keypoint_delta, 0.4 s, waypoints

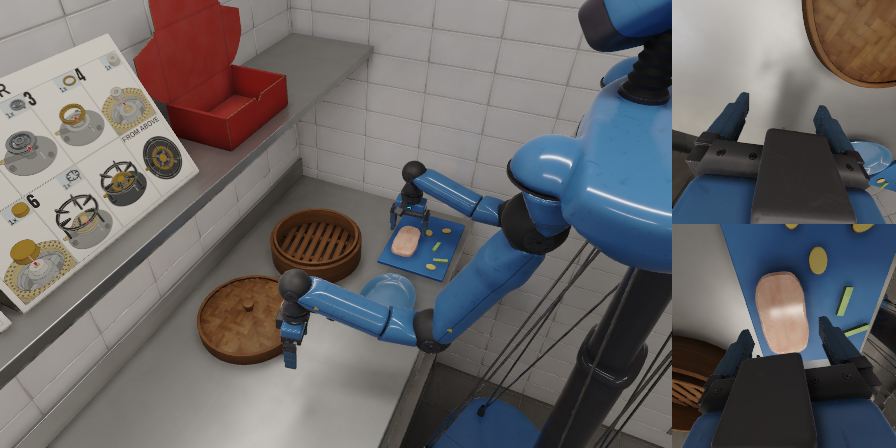R 235 1081 1272, 1 100 0, 93 -1 -37, 94. L -106 1033 762, -5 100 1, 20 0 98, 94. Base. Camera 1155, 0 64 77, 100 1 0

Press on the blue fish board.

R498521495500501501499501499 L500500500 B500500500
